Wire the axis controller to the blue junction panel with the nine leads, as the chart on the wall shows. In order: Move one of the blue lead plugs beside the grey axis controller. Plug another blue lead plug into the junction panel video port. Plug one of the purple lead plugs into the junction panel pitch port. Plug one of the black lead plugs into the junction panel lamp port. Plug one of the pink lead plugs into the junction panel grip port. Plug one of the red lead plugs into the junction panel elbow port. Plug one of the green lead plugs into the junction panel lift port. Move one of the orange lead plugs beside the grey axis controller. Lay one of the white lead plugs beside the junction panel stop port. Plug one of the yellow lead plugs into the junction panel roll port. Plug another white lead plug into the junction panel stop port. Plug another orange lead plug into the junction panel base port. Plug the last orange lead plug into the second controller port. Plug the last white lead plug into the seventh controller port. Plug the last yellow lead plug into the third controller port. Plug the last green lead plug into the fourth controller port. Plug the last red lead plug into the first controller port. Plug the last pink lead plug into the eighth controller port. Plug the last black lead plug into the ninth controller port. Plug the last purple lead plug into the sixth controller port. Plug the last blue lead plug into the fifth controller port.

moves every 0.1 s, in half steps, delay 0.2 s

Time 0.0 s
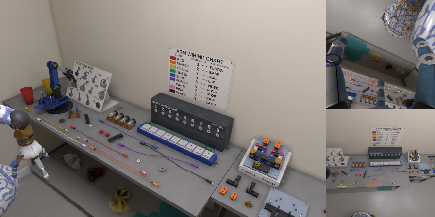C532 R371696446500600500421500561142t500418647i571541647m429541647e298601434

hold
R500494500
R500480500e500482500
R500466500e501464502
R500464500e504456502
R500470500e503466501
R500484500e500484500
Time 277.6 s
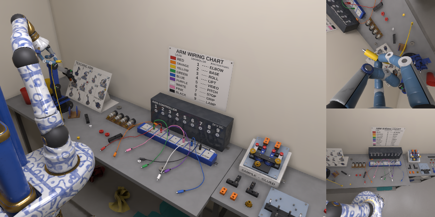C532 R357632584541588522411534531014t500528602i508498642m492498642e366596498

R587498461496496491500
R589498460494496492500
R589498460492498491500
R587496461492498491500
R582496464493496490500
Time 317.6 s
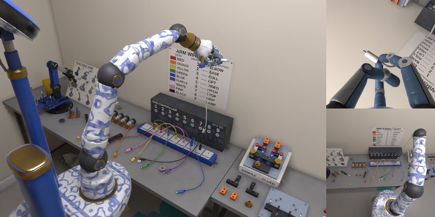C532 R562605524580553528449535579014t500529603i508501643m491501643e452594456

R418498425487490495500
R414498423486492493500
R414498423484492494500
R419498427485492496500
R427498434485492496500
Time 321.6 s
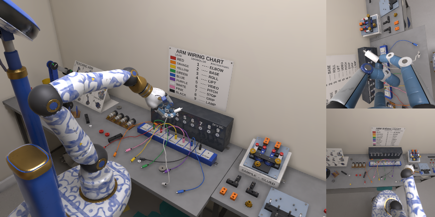C532 R513649484570571510430571490014t500529603i508501643m491501643e415596418

hold
R523496523
R548494547502502503500
R570498568512514514500
R579502577523526523500
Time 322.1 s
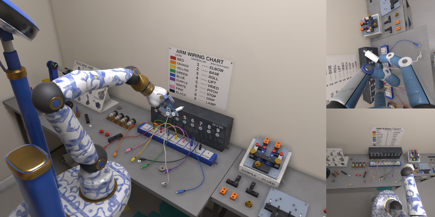C532 R518648489569572510429570491014t500529602i508501643m491501643e420594424

R580518576531538532500
R575534568539546536500
R568554558545550538500
R560568549546550536500
R552578542547550534500
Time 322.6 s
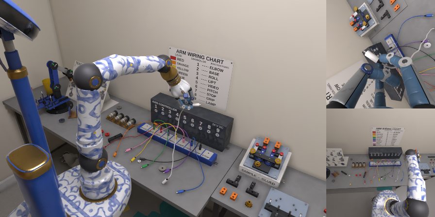C532 R538656509547587512417540538014t500529603i508501643m491501643e445592451

R549584537548550533500
R545584535552550530500
R543584531553548529500
R539580529552544528500
R535572527549540527500
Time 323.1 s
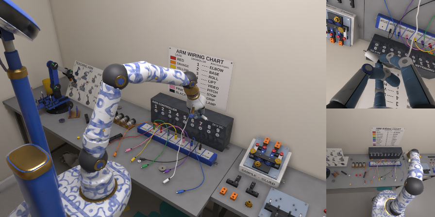C532 R551679521530589535441488580014t500529602i508501643m491501643e464599462

R532564522546534525500
R528556520543528521500
R523548516539524519500
R520544515537522516500
R519542514536520514500
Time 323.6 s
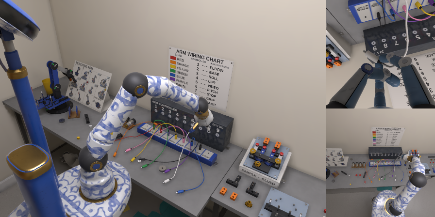C532 R559696528525575561474445579014t500529603i508501643m491501643e481607460

R519540514536518517500
R521544517539516519500
R523552520545516520500
R528568524548516521500
R531584525547516519500
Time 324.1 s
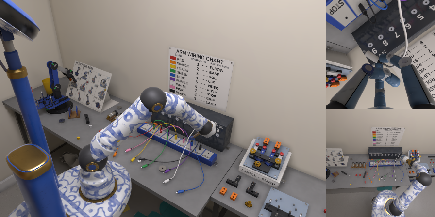C532 R565707533526557578496420560014t500529603i508501643m491501643e493616453

R525588519531510510500
R511584509514504503500
R501574502
R496560493
R485536481500500500500
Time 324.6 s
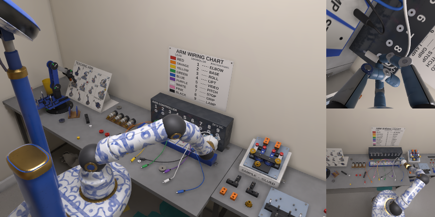C532 R571728538527538589511407536014t500529603i508501643m491501643e512642448

R478512471
R485502478
R496500493
hold
hold
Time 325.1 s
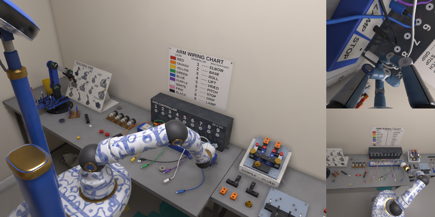C532 R568735534528537589511407536014t500529602i508501643m491501643e514647446

R503504498506500506500
R505510497510500508500
R505512497508500504500
R501512497504500502500
R499512498
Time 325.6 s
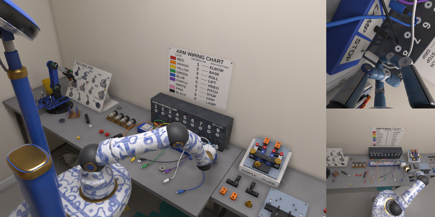C532 R569737533526534590514406531010t500529603i505501641m494502642e515650445

R499512498t500500499
R499508498
hold
hold
hold
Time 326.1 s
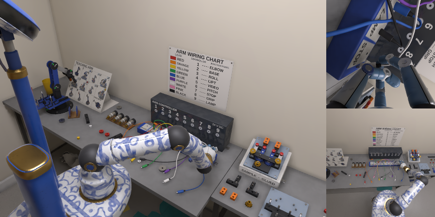C532 R568739533526533591515406531011t500529602i505501641m494502642e516653445

R500470500t500500501
R500442500
R500430500498500501500
R500426500
R498424501496500505500
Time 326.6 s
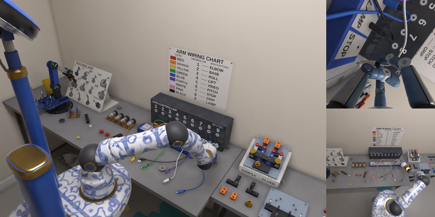C532 R568729533526534590515406531011t500529603i505501641m494502642e513644444

R496422498495500511500t500500499
R491420494491500516500
R484422491489502519500
R481428489487502521500
R478438488485502524500
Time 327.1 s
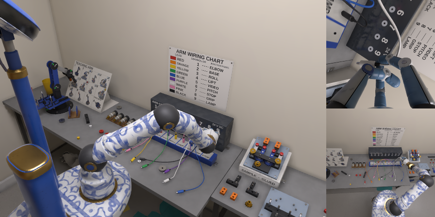C532 R566708532523543588526411537011t500529602i505501641m494502642e502625446

R475442488483502526500t500500501
R474444486483504526500
R473446485483506526500
R470446484483506526500
R464444486483506528500
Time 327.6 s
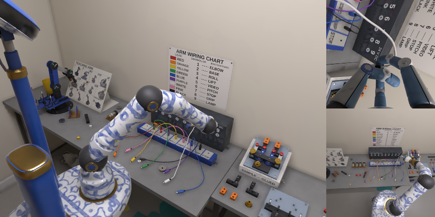C532 R559692528514559579547425547011t500529603i505501641m494502642e487610450

R457442486481506529500t500500499
R447442490478508532500
R437446492476510533500
R421454498476514533500
R410462505475516534500
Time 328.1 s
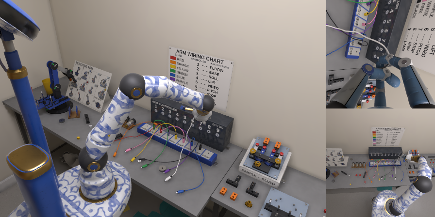C532 R545677524501575566568451554011t500529602i505501641m494502642e473601454

R401476511475516534500t500500501
R397488516474516532500
R397492519475518531500
R396494522474518530500
R395496520475520527500
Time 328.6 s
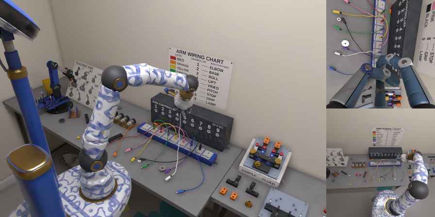C532 R520671526489586550585483549011t500529603i505501641m494502642e461596455

R397498519476520526500t500500499
R399502518478520524500t500499498
R402510515478520522500
R404520511481520518500
R407526509482522517500t500500501
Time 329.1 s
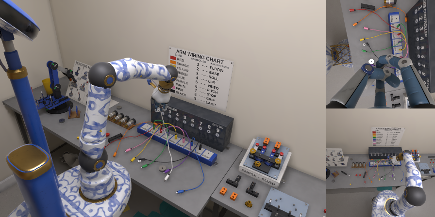C532 R489672530475591533594515529010t500528601i505501641m494502642e449593455

R415534506481522515500
R421542505483520514500
R426548501486520512500
R430552499487520509500
R431554498487520509500
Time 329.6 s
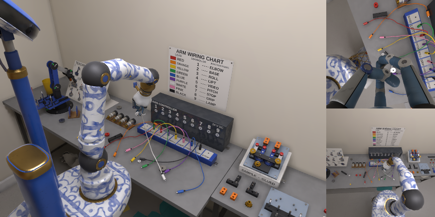C532 R465683532469592523595531505010t500528602i505501641m494502642e444592454

R433556497487520509500t500500499
R433554497488520508500
R434554499489522505500
R436556497491522504500
R438556498492520506500t500500501
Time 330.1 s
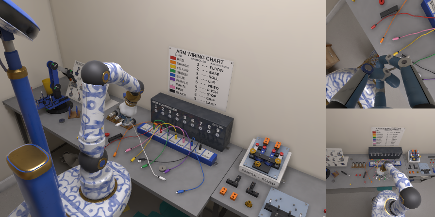C532 R448697531466592519592537485010t500528601i505501641m494502642e444593457

R441556499493520504500
R448558501494520502500
R455558501494518502500
R460558501497514502500
R465558502498512501500
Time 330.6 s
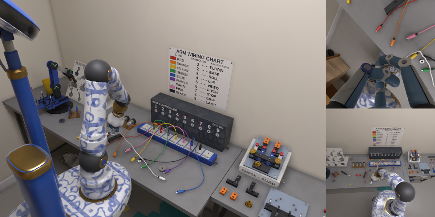C532 R430715531467593517585538462010t500528602i505501641m494502642e445596467

R471558503497510499500t500500499
R476558504500508500500
R481554503500506500500
R488530501
R496508501
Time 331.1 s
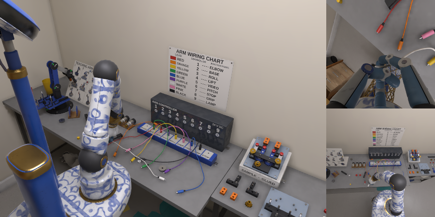C532 R423731532468593518581537454010t500528601i505501641m494502642e449602481

Rt500500501
hold
hold
hold
R492524503
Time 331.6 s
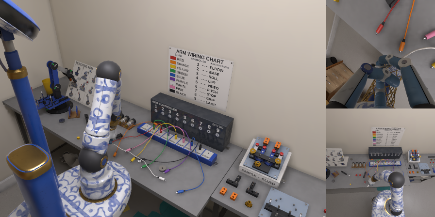C532 R422732532468593518581537454010t500528602i505501641m494502642e450603482

R483548504500502500500t500500499
R485556503
R488552501
R494548502
R497544499
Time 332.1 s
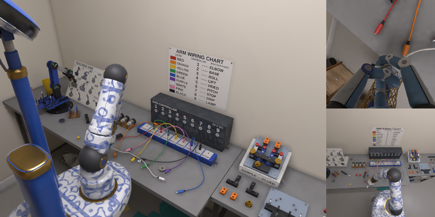C532 R419744533468593518580537453010t500528601i505501641m494502642e457612492

R502540499t500500501
R502534499
R501520497
R499506498
hold
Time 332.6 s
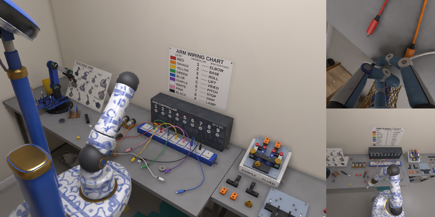C532 R419754533468593519580537453010t500528602i505501641m494502642e466622499

Rt500500499
hold
hold
hold
hold
